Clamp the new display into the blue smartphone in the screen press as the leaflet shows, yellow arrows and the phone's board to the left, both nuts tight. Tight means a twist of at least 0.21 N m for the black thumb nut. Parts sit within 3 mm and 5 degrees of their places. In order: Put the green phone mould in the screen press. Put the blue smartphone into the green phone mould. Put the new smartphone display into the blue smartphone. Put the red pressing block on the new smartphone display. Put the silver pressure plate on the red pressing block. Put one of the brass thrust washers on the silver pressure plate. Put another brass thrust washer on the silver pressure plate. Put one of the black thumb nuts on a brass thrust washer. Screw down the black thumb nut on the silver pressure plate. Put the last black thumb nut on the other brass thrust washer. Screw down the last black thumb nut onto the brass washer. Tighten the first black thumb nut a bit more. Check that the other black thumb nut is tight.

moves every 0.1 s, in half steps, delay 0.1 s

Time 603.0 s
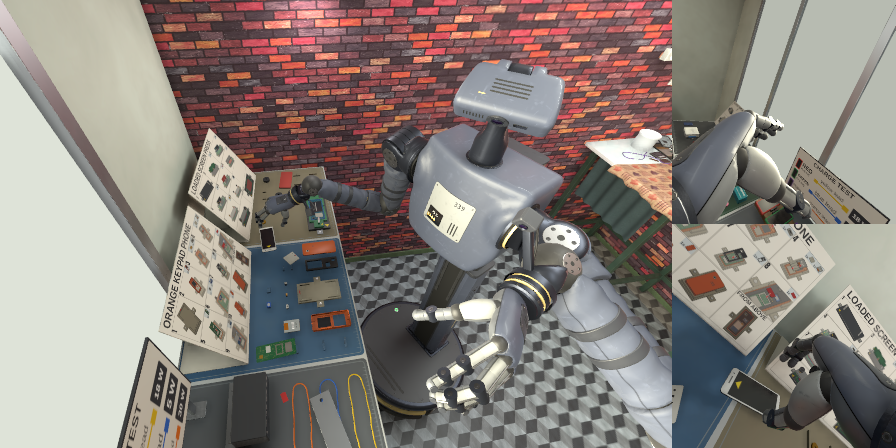C545 R442714460468595503408470475068t515505625i524589625m507588625r490540566l478539560e552704477 L527598295408538494509535593096t515512623i521394624m504394625r487393622l472396602e624631274

R488516503502500487500
R483522503502502483500
R479528501501502479500
R475532501503500475500
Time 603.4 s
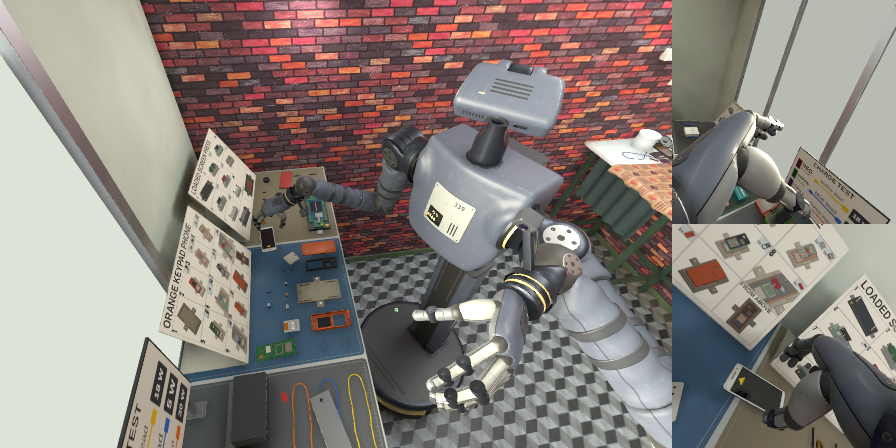C545 R439718460479598504405480476068t515505625i524589625m507588625r490540566l478539560e547703478 L527598295408538494509535593096t515512623i521394624m504394625r487393622l472396602e624631274

R475534501501500474500
R479538501501502479500
R486542502502502483500
R493540501
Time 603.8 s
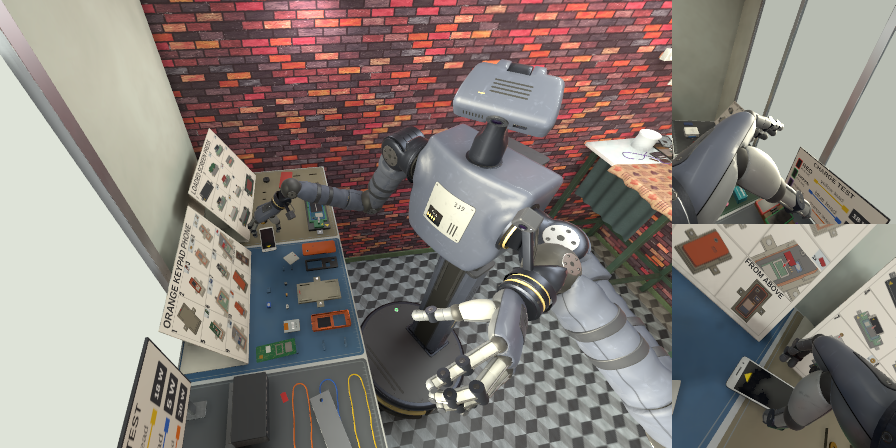C545 R435728461498600506403499476068t515505625i524589625m507588625r490540566l478539560e534702478 L527598295408538494509535593096t515512623i521394624m504394625r487393622l472396602e624631274

R499534502
R502526501
R500516500
R500508500
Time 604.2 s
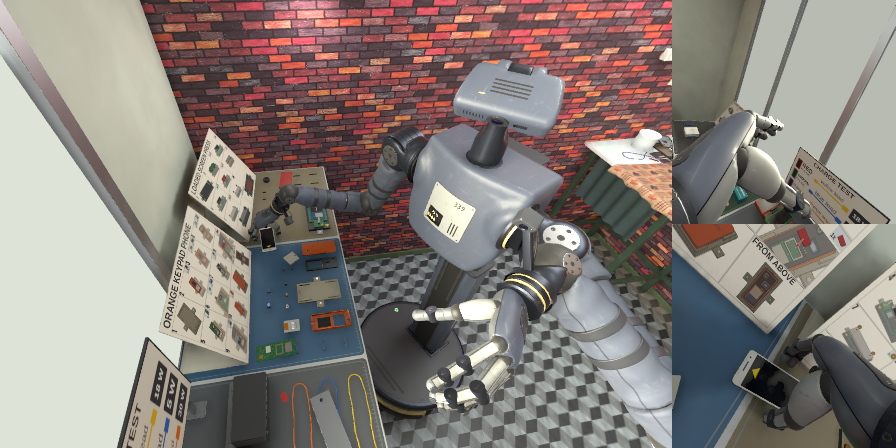C545 R435733461498600506403500476068t515505625i524589625m507588625r490540566l478539560e535702477 L527598295408538494509535593096t515512623i521394624m504394625r487393622l472396602e624631274

hold
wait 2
Rt500504500i500495500m500495501
hold
Ri500495500m500495500
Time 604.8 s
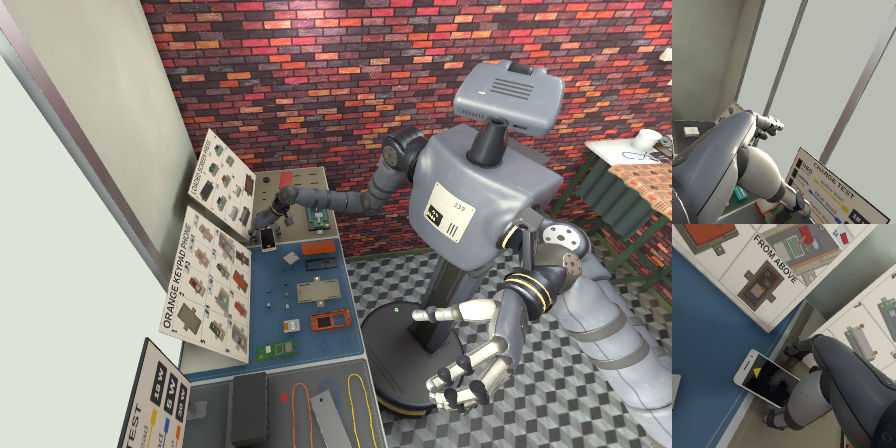C545 R435734461498600506403500476066t515506625i524588625m507587625r490540566l478539560e535702477 L527598295408538494509535593096t515512623i521394624m504394625r487393622l472396602e624631274

Rt500503500i500495500m500495500
Rt500503500i500495500m500495500
Rt500504500i500495500m500495500
Rt500504500i500495500m500495500
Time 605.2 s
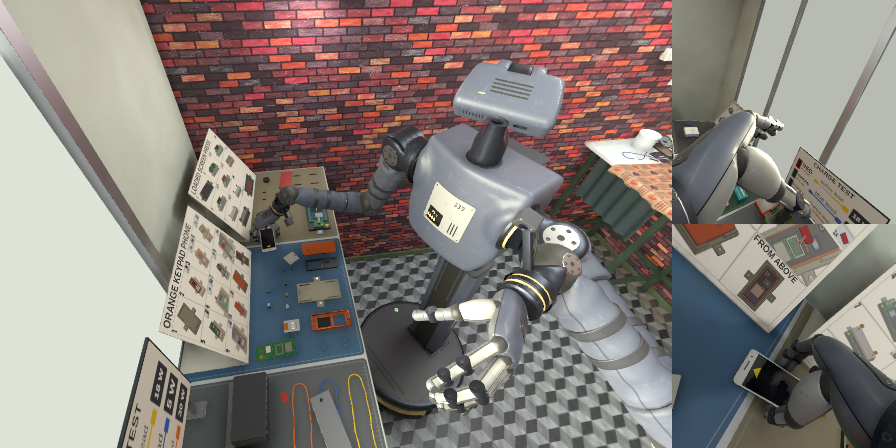C545 R434734461498600506403500476055t515510625i524581625m507580626r490540566l478539560e535702477 L527598295408538494509535593096t515512623i521394624m504394625r487393622l472396602e624631274

Rt500504500i500495500m500494500
Rt501500500i500499500m500499500
Rt501506499i500499500m500498499r500500499l500500499
Rt501508499i500499500r500500497l500500498
Rt500509499i500496500m500496499l501500497
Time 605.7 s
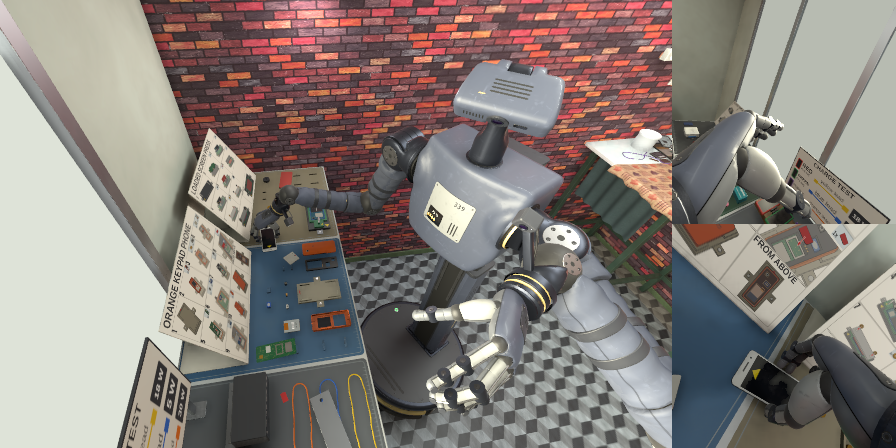C545 R434734461498600506403500476050t515512625i524577625m507577626r490540566l478539559e535702477 L527598295408538494509535593096t515512623i521394624m504394625r487393622l472396602e624631274

Ri500495499m500495499r500500497
Rl500501498
Rt500506500i499496500m499495500r500501498
Rt501506499i499497500m499495499r500501498l500501498
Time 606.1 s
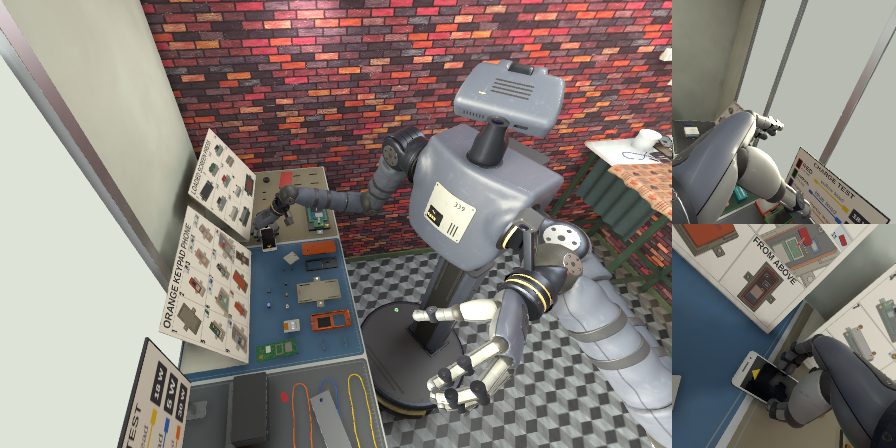C545 R434733461498600506403500476040t515518624i524573625m506574625r490540562l478540556e535702477 L527598295408538494509535593096t515512623i521394624m504394625r487393622l472396602e624631274

R500502500t501508499i500497500m500494499r500501498
Rt501509499i500497500r500501498l500500498
R500500500t501510499i500496499m500493498r500501498l500500498
Rt501511498r500501497l500501498
R500498500t501512498i499495499
R500494500
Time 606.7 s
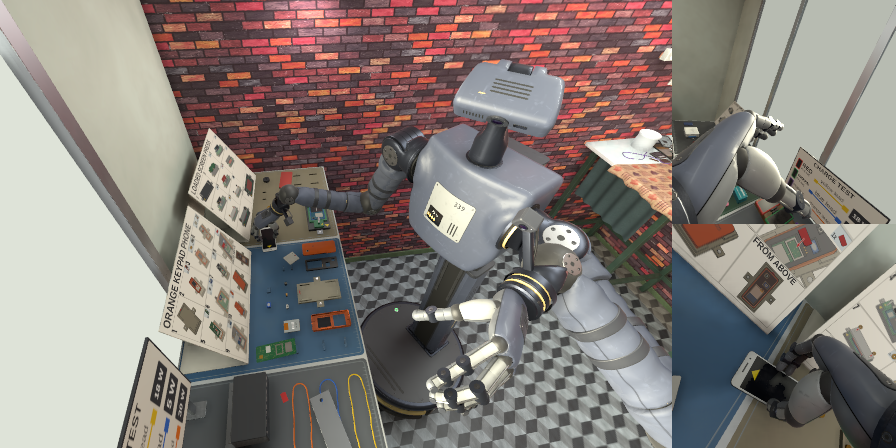C545 R434733461498600506403500476039t515518624i524571625m506574625r490542559l478541553e535702477 L527598295408538494509535593096t515512623i521394624m504394625r487393622l472396602e624631274

R499484502r499501498l500500499
R499468502
R500450500
R502434501
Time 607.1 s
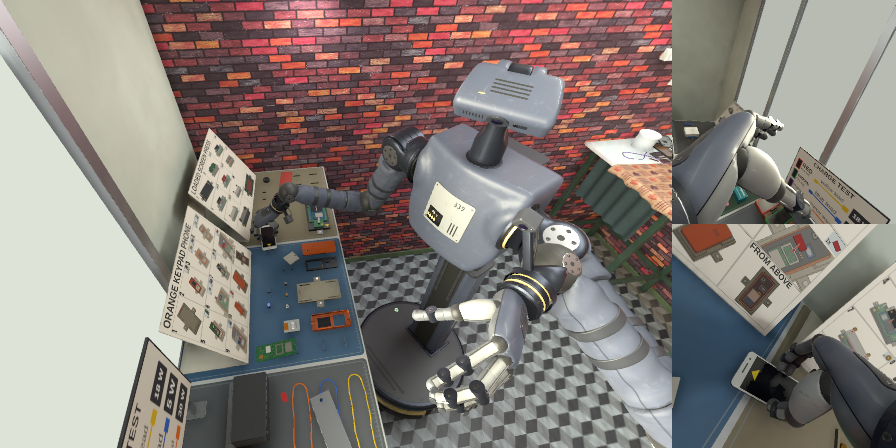C545 R434729461498600506403500476039t515518624i523571625m506574625r490543556l478541551e534702478 L527598295408538494509535593096t515512623i521394624m504394625r487393622l472396602e624631274

R513426511500500504500
R533428525499500511500
R552438540498502517500
R567454550499504520500e584504514
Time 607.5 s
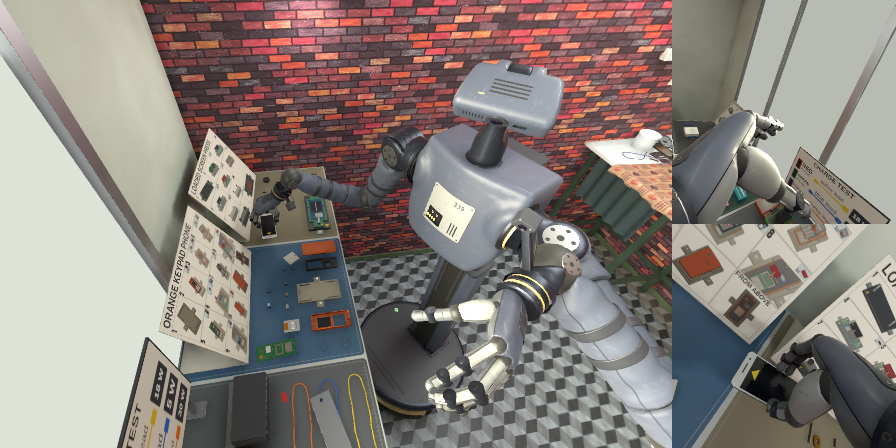C545 R438714464494600506403496477039t515518624i523571625m506574625r490543556l478541551e534701481 L527598295408538494509535593096t515512623i521394624m504394625r487393622l472396602e624631274

R575468556501504516500e595500510
R576480559500504509500e591494513
R575490561501504503500e584488514
R574500562503504499500
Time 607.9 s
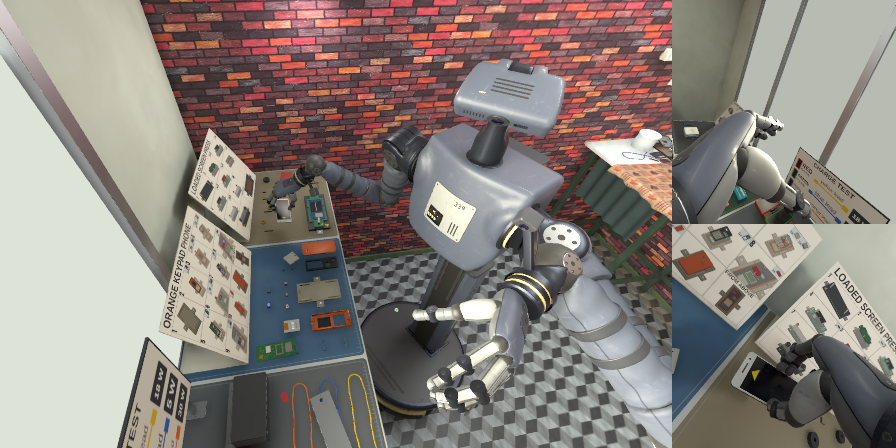C545 R453706476482598506403484480039t515518624i523571625m506574625r490543556l478541551e554700485 L527598295408538494509535593096t515512623i521394624m504394625r487393622l472396602e624631274

R574512562501504494500
R572520562497506488500e575460538
R567528559493506481500e565454545
R562534556490504480500
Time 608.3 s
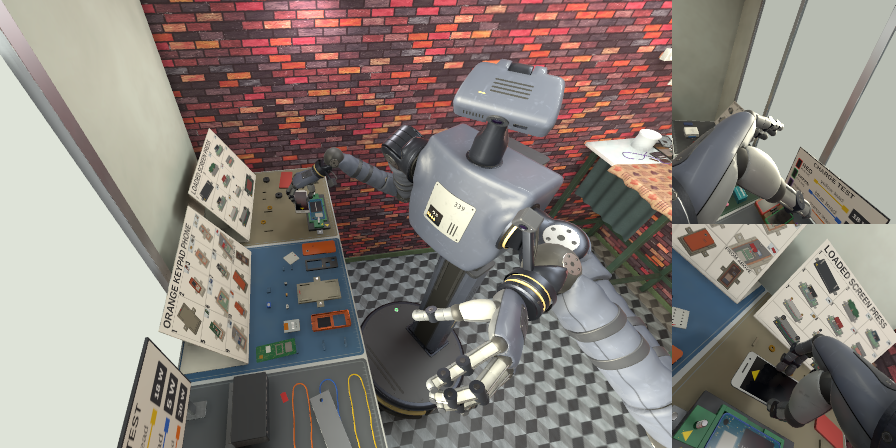C545 R469708489486599507402488483039t515518624i523571625m506574625r490543556l478541551e572694490 L527598295408538494509535593096t515512623i521394624m504394625r487393622l472396602e624631274

R550542544491502482500
R531548528494502488500
R515544514496502494500
R508536506
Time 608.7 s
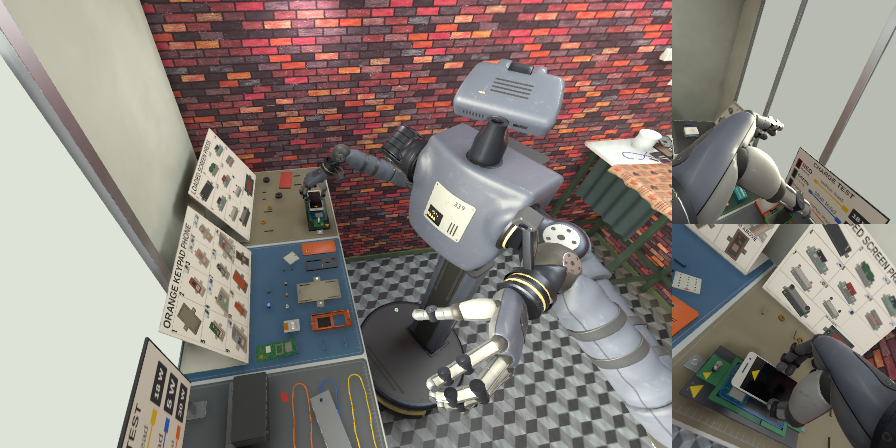C545 R480717499499600501401499486039t515518624i523571625m506574625r490543556l478541551e580689493 L527598295408538494509535593096t515512623i521394624m504394625r487393622l472396602e624631274

R504524502
R500510500
hold
hold
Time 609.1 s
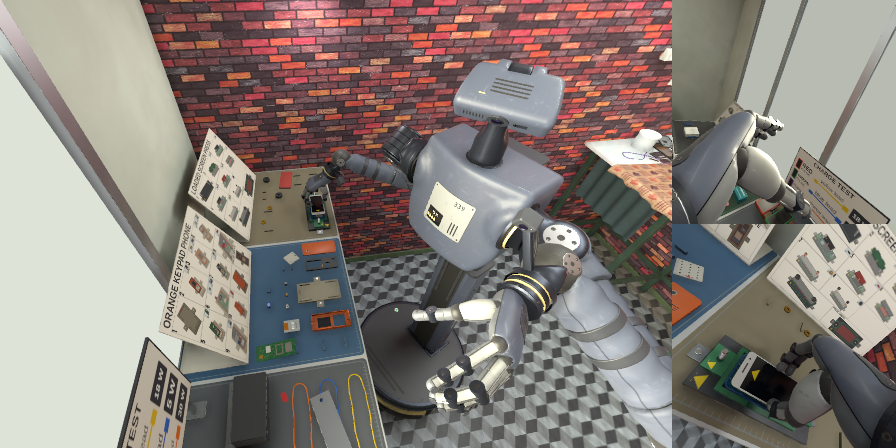C545 R482722500500600500401500486039t515518624i523571625m506574625r490543556l478541551e581689491 L527598295408538494509535593096t515512623i521394624m504394625r487393622l472396602e624631274

hold
R498502499
R498506499
R498510499499500502500
R498512499
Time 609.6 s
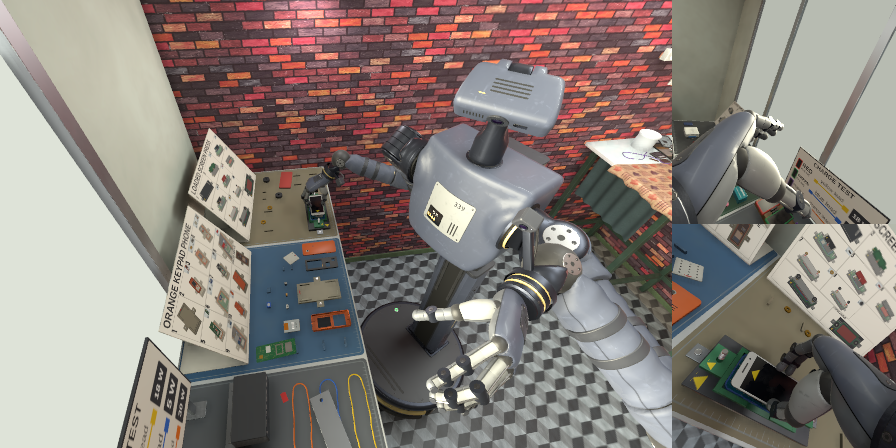C545 R481723500500600500401500486039t515518624i523571625m506574625r490543556l478541551e581690491 L527598295408538494509535593096t515512623i521394624m504394625r487393622l472396602e624631274

R498512499
R498510499
R500510500
R500510500
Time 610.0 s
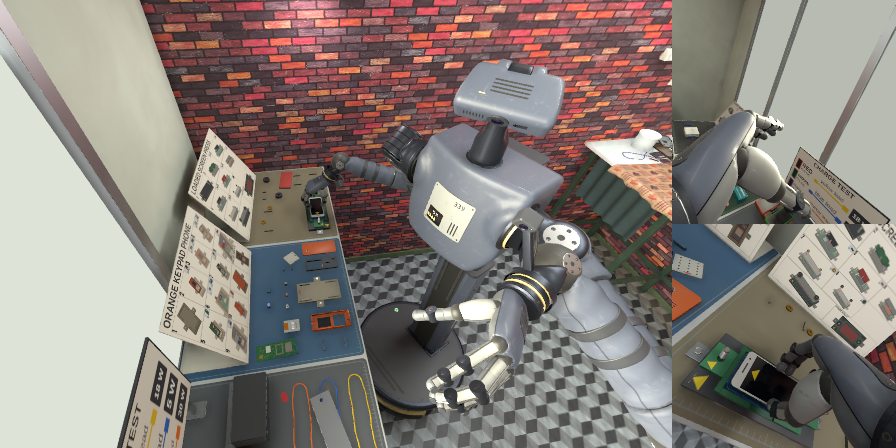C545 R481726499499600500401499486039t515518624i523571625m506574625r490543556l478541551e581690490 L527598295408538494509535593096t515512623i521394624m504394625r487393622l472396602e624631274

R500510500
R500510500
R500508500
R500506500
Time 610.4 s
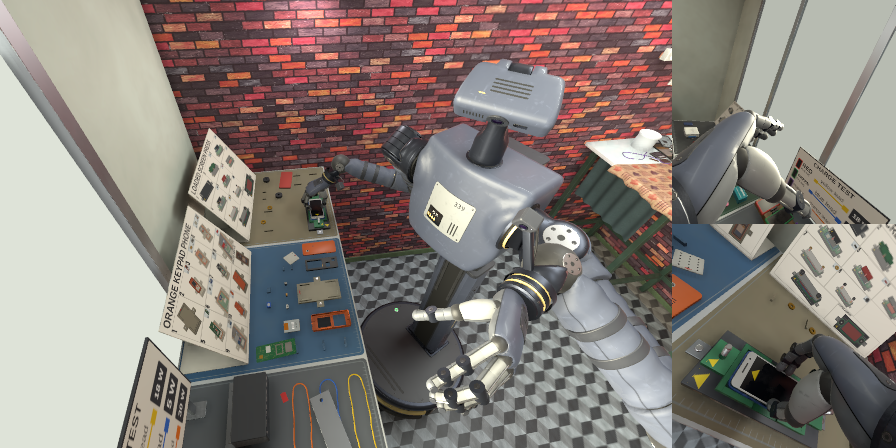C545 R481728499499600500401499486039t515518624i523571625m506574625r490543556l478541551e581691489 L527598295408538494509535593096t515512623i521394624m504394625r487393622l472396602e624631274

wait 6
R500500500
hold
R502502501
R503500499499502502500
R502500501
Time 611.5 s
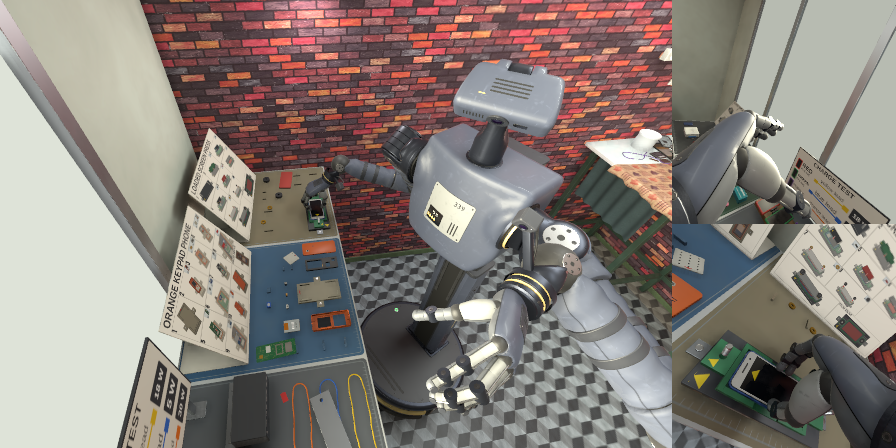C545 R481728499499600500401499486039t514518624i523571625m506574625r490543556l478541551e582691489 L527598295408538494509535593096t515512623i521394624m504394625r487393622l472396602e624631274

R502502501500500500500
R501502503500498500500
hold
R499502502
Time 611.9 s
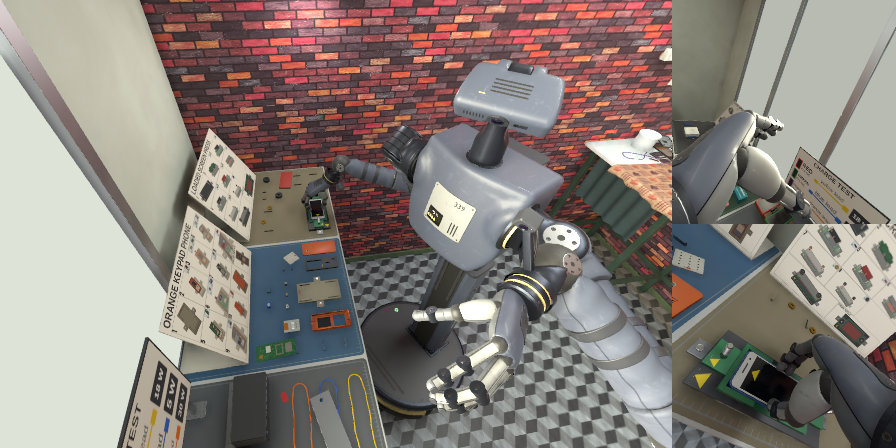C545 R481728499499600499401499486039t514518624i523571625m506574625r490543556l478541551e582691489 L527598295408538494509535593096t515512623i521394624m504394625r487393622l472396602e624631274

R499502502500502500500
hold
R498502499500500500500
hold
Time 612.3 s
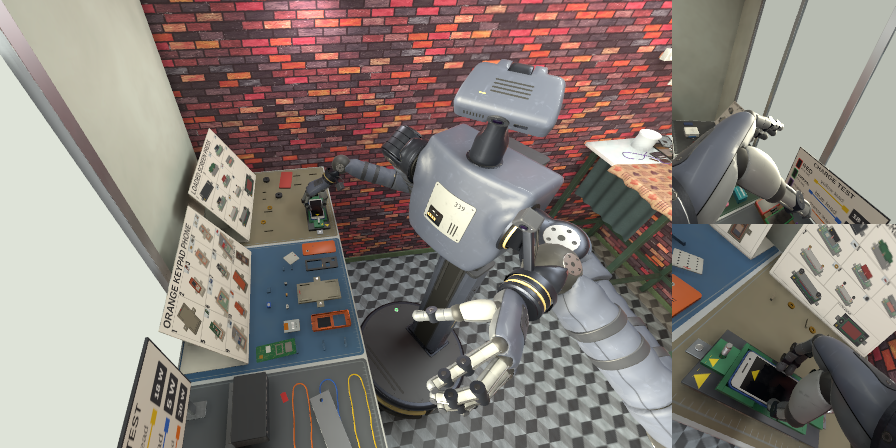C545 R481728500499600499401499487039t514518624i523571625m506574625r490543556l478541551e582691489 L527598295408538494509535593096t515512623i521394624m504394625r487393622l472396602e624631274

R500502500
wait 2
Rt501511498i500496499
Rt501505499i500501500m500498499r500499502l501499502
Rt501499500i500506500m500504500r500498506l501498506
Rt501496500i501508500m500506500r500498509l501498507
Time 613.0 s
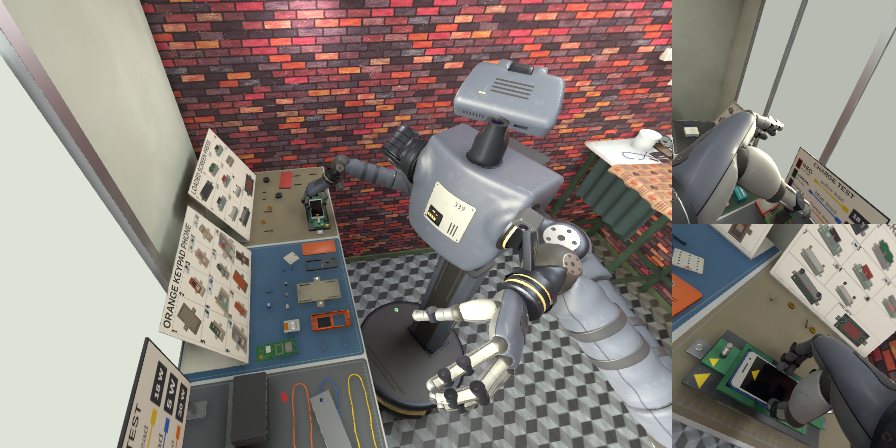C545 R481728499499600500401499487040t515519624i523572625m507574625r490542557l478541552e582691489 L527598295408538494509535593096t515512623i521394624m504394625r487393622l472396602e624631274

Rt500494500m500506500
Rt500494501r500499503
Ri500501500m500501500r500500502l500500501
hold
hold
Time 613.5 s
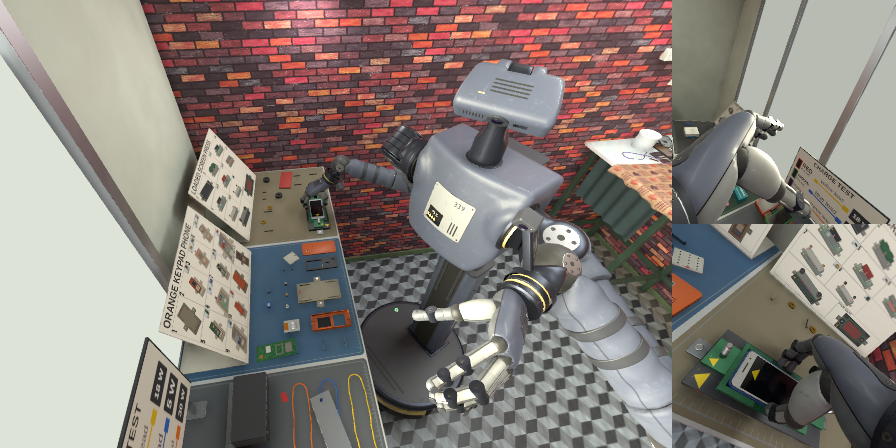C545 R481729499499600499401499487053t515512625i524579625m507580625r490540566l478539559e582691489 L527598295408538494509535593096t515512623i521394624m504394625r487393622l472396602e624631274

Rt500501500
hold
Rt500502499
hold
R500494500t500492500i500509500m500508500
R500484500m500509500
R500470500
R500454500
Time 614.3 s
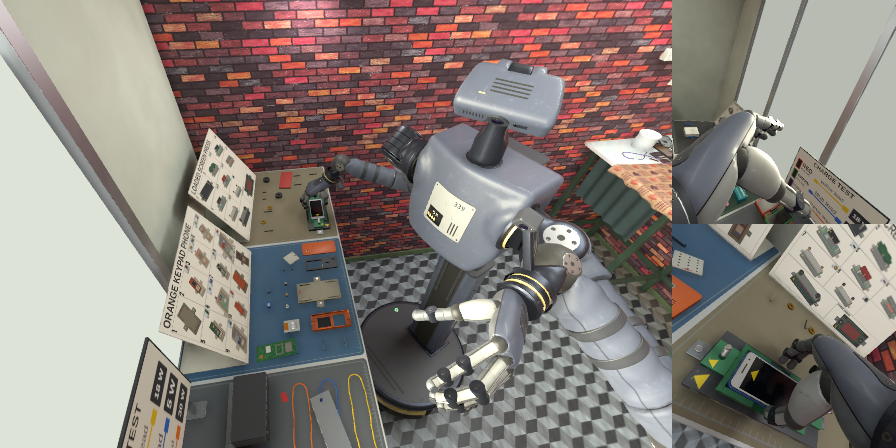C545 R481727499499600500401499487064t515507625i524586625m507587625r490541566l478539559e582690489 L527598295408538494509535593096t515512623i521394624m504394625r487393622l472396602e624631274

R496442509505500504500
R486442524512502512500
R476452541517502519500
R467466555519504525500
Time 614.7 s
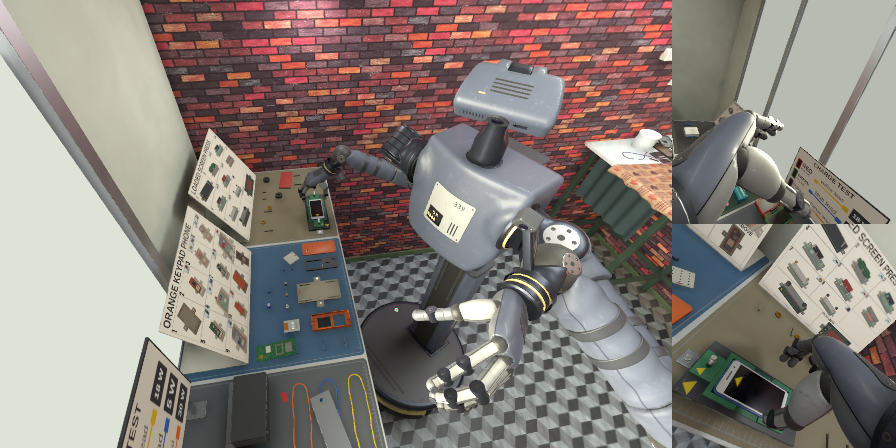C545 R479716502494600504401495487069t515505625i524588625m507589625r490541566l478539559e581688493 L527598295408538494509535593096t515512623i521394624m504394625r487393622l472396602e624631274

R459480567520506523500
R452486577515506519500
R448492584512506512500e456504523
R446498585507506508500
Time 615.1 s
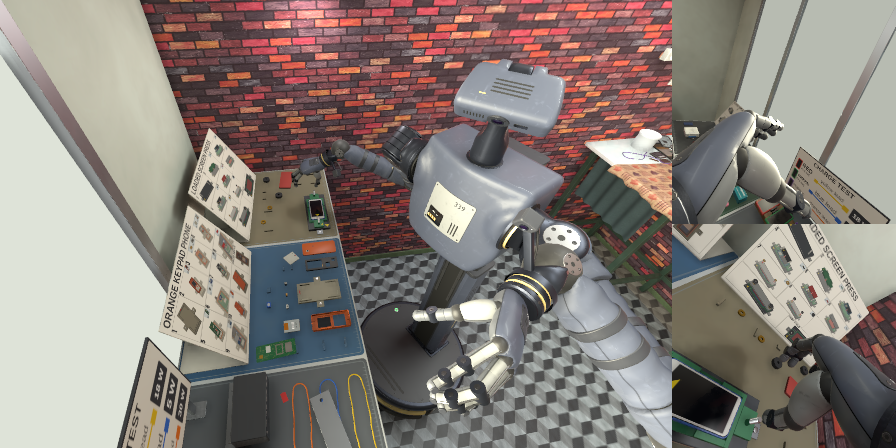C545 R468709519478596518403479489069t515505625i524588625m507589625r490541566l478539559e574689497 L527598295408538494509535593096t515512623i521394624m504394625r487393622l472396602e624631274

R446506585505506504500
R447514583503506504500
R452518577503506504500
R460520565505506504500
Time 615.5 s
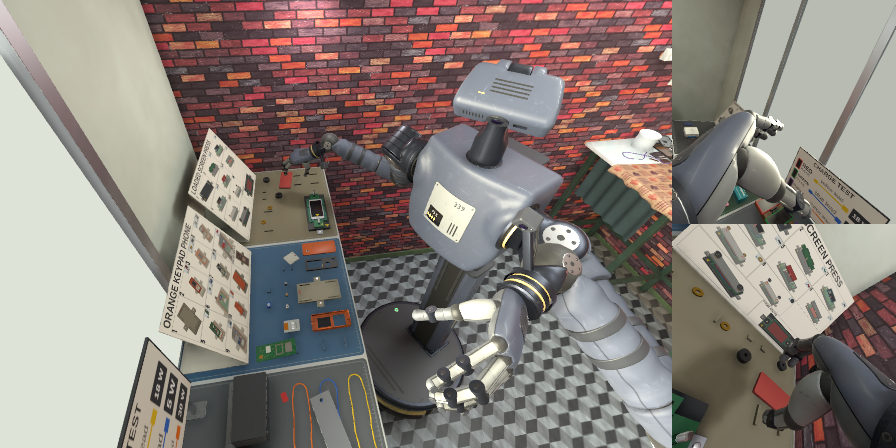C545 R457711536476595522403477492069t515505625i524588625m507589625r490541566l478539559e565687503 L527598295408538494509535593096t515512623i521394624m504394625r487393622l472396602e624631274

R468518549505504504500
R479514534505504503500
R488508521504502502500
hold
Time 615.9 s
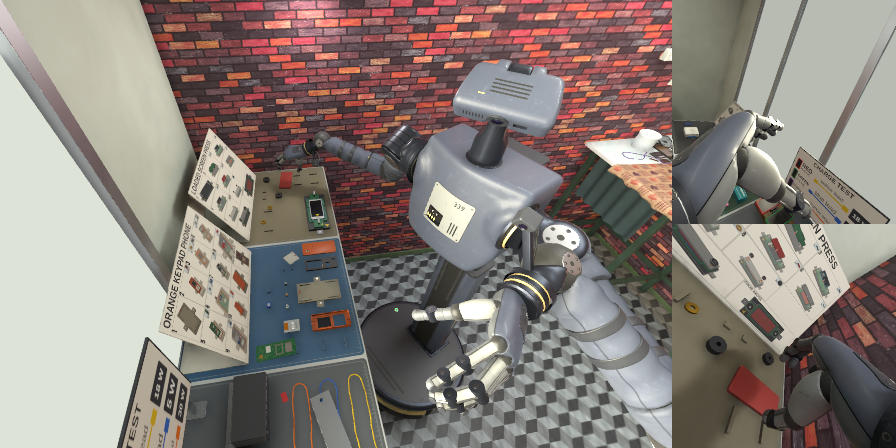C545 R450715548474593525403474495069t515505625i524588625m507589625r490541566l478539559e557686506 L527598295408538494509535593096t515512623i521394624m504394625r487393622l472396602e624631274

hold
hold
R500502500
hold
